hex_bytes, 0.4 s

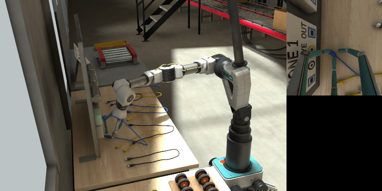R -255 960 1525, -41 91 12, 87 42 -26, 32, tips 0 -23 199, 19 11 199, -20 11 199. Base. Camera 986, -3 43 90, 100 7 0

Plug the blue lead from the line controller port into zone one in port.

7BF80B83F85580F7FBE078008427ED7AB7D47ED8627C67E1800800800
